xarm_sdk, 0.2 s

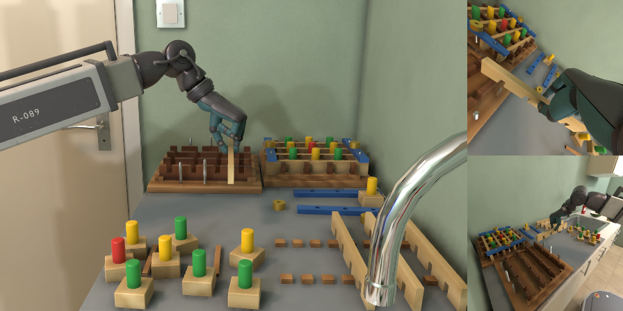R 645 121 1063, 0 -1 -100, 96 -28 1, 0, tips 15 40 121, 16 62 122, 7 32 70, -8 28 65, -17 31 56. Base. Camera 395 -814 1338, 26 92 -29, 96 -27 1
arm.set_servo_cartesian([645.5, 121.3, 1062.8, 179.6, 0.4, 73.8])
arm.set_gripper_position(0)
arm.move_thumb(15.2, 39.6, 121.1)
arm.move_index(15.8, 61.8, 122.0)
arm.move_middle(7.0, 32.1, 70.1)
arm.move_ring(-7.9, 28.1, 64.5)
arm.move_little(-17.0, 31.2, 56.4)
base.move(0.0, 0.0, 0.0)

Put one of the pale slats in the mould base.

arm.set_servo_cartesian([630.6, 174.5, 1062.7, 179.9, 0.1, 74.0])
arm.move_thumb(16.4, 49.7, 117.1)
arm.move_index(17.2, 50.8, 119.1)
arm.move_middle(7.0, 32.2, 70.5)
arm.move_ring(-8.0, 28.2, 63.3)
arm.move_little(-16.2, 30.7, 57.6)
base.move(0.1, -0.2, 0.0)
